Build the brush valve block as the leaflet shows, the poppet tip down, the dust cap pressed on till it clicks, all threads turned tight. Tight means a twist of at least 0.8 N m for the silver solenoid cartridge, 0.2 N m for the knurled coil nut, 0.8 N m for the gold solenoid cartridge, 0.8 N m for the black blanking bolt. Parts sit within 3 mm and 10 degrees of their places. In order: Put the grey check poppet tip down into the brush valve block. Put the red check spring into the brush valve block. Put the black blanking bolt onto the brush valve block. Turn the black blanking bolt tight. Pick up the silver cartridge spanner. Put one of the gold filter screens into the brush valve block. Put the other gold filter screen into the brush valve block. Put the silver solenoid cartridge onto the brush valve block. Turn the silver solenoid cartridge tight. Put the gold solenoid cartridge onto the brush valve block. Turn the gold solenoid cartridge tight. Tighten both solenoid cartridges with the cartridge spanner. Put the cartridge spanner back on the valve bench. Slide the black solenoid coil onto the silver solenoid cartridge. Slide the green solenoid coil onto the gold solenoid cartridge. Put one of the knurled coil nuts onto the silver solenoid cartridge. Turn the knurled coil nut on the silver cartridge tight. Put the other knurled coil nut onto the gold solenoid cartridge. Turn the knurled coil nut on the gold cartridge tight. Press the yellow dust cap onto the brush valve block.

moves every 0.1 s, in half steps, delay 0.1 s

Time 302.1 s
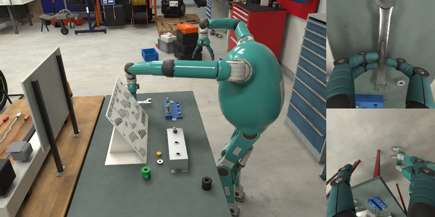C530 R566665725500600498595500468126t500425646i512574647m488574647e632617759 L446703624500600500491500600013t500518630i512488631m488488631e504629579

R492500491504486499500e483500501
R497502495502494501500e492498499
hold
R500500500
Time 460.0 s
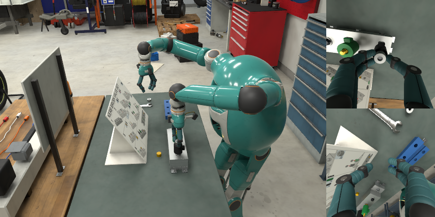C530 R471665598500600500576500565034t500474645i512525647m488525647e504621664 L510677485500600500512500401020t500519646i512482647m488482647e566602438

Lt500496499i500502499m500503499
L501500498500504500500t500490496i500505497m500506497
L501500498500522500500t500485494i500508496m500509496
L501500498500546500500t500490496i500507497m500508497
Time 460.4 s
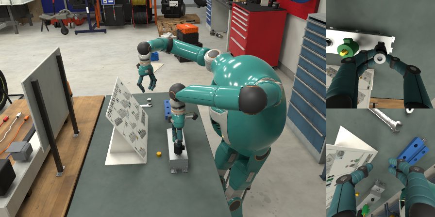C530 R471665598500600500576500565034t500474645i512525647m488525647e504621664 L510676485500600500508500400018t500518645i512483646m488482647e566602437

L500500500500578500500i500507498
L500500500500604500500i500508498e501506496
L500500500500614500500i500507498
L499500502499616502500t500490496i500508497m500509497
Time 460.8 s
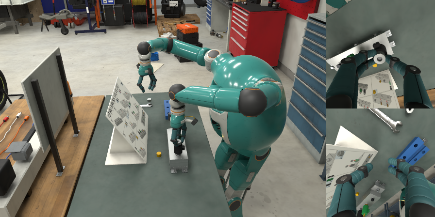C530 R471665598500600500576500565034t500474645i512525647m488525647e504621664 L510677485500600501447500415018t500518645i512483646m488482647e566604437

L499500502499614502500t500489496i500509497m500510497
L500500500500616500500t500487496i500510497e498508499
L500500500500616500500t500487495i500509497
L501500503500616500500
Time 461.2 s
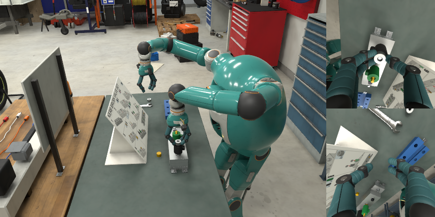C530 R471665598500600500576500565034t500474645i512525647m488525647e504621664 L510677486500600501401500485018t500518645i512483646m488483647e565607436

L502500501500616500500m500510496
L502500501499616502500e496506499
L502500501499616502500
L502500501500616500500
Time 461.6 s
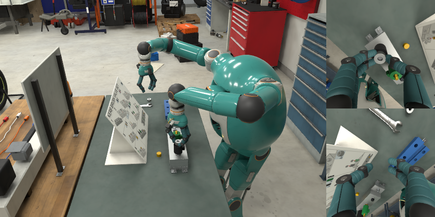C530 R471665598500600500576500565034t500474645i512525647m488525647e504622664 L510677486501600500433500574017t500518645i512483646m488483646e564610436

L502500501500616500500
L504500499499616502500e500506500
L504500499499616502500
L503500499500616500500
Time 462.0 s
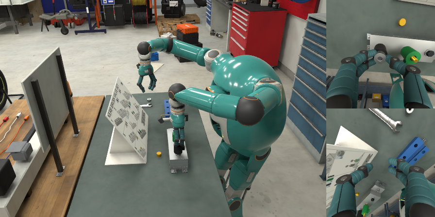C530 R471665598500600500576500565034t500474645i512525647m488525647e504621664 L510677486500600500502500600017t500518645i512483646m488483646e564611435

L503500499498616499500
L503500499498616499500e501504498
L503500499500616500500
L503500497500618500500
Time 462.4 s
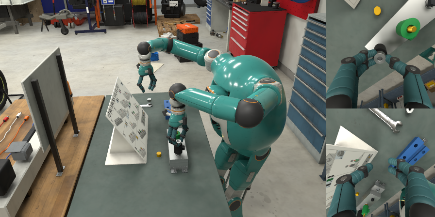C530 R471665598500600500576500565034t500474645i512525647m488525647e504621664 L510677486500600499578501563017t500518645i512483646m488483646e564613435

L503500497500616500500
L501500496500614500500e503504497
L501500496500616500500
L501500498500608500500
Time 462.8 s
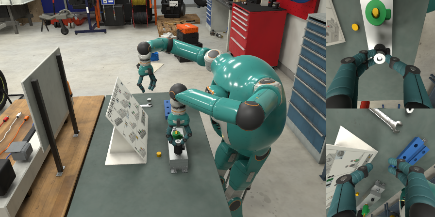C530 R471665598500600500576500565034t500474645i512525647m488525647e504621664 L510677486499600499598500481017t500517645i512483646m488483646e565615434

L501500498500570500500
hold
Lt500492498i500507498m500508498
Lt500491497i500508497
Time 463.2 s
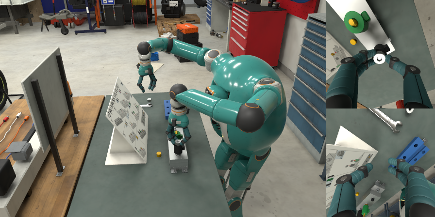C530 R471665598500600500576500565034t500474645i512525647m488525647e504621664 L510677485499600500582501443018t500517645i512483646m488482647e565617434

Lt500492498i500507498m500507498
Lt500497499i500502499m500503499
L501500498500496500500t500501500i500499500m500499500
L500500500500478500500t500502500i500498500m500498500
L500500500500454500500t500503500i500497500m500497500
L500500500500422500500t500503500i500497500e499488504
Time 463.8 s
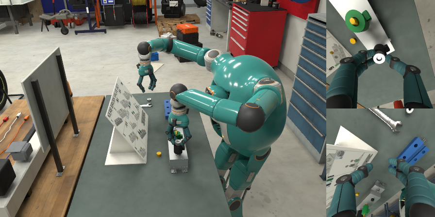C530 R471665598500600500576500565034t500474645i512525647m488525647e504621664 L511677485499600500586500449021t500519646i512481647m488480647e565616434

L499500502500398500500m500498500
L501500503500386500500
L501500503501384498500t500502500
L499500502500384500500e499488504
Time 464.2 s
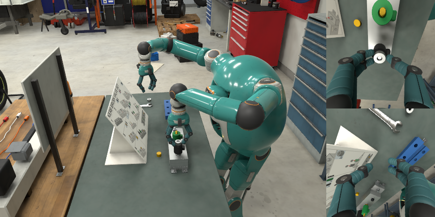C530 R471665598500600500576500565034t500474645i512525647m488525647e504621664 L511677486500600499599501517026t500521646i512478647m488478647e565615434

L497500501500386500500
L497498501500384500500
L497500501500384500500
L497500501500384500500e501486504
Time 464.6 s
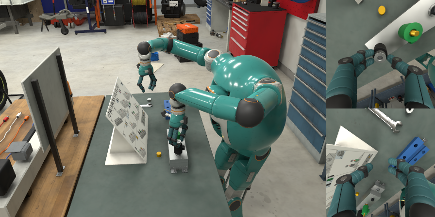C530 R471665598500600500576500565034t500474645i512525647m488525647e504621664 L510677486501600499551501586028t500523646i512478647m488478647e564613435

L497500501500384500500
L498498499500384500500
L500502500500384500500
L498500499500384500500e504488499
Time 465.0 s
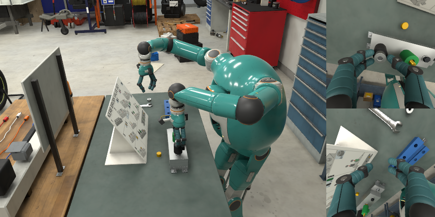C530 R471665598500600500576500565034t500474645i512525647m488525647e504621664 L510677486501600499467501594028t500523646i512478647m488478647e564611436

L499498497502386501500
L499498497500384500500
L501498498500384500500
L501500498500384500500e503486503
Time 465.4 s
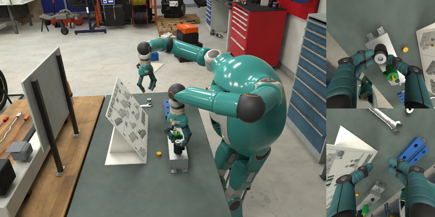C530 R471665598500600500576500565034t500474645i512525647m488525647e504621664 L510676486501600500407500536028t500523646i512478647m488478647e565609436

L501502498500384500500
L501500498500384500500
L501500498501384498500e503486503
L501500498501384498500
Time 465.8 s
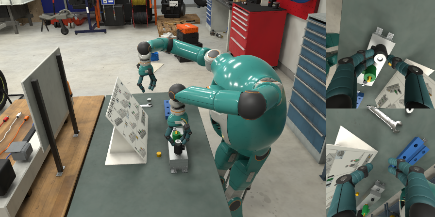C530 R471665598500600500576500565034t500474645i512525647m488525647e504621664 L510677485500600500418500442028t500523646i512478647m488478647e566605437

L500498500500384500500
L502500501500384500500
L502500501500392500500
L502500501500432500500e503488503
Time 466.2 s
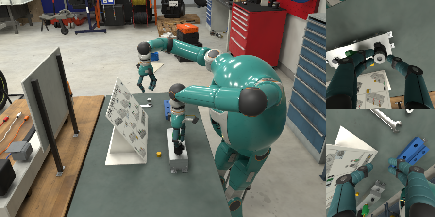C530 R471665598500600500576500565034t500474645i512525647m488525647e504621664 L510676485499600500490500400028t500523646i512478647m488478647e566603437

hold
hold
hold
Lt500495500i500504500m500505500
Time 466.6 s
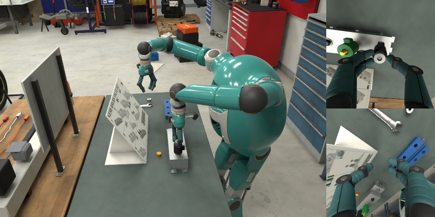C530 R471665598500600500576500565034t500474645i512525647m488525647e504621664 L510676485499600500511500401028t500523646i512478647m488478647e566602438

Li500510500m500506500
Lt500495500i500505500m500506500
Lm500501500
L501500498t500494498i500503498m500505498
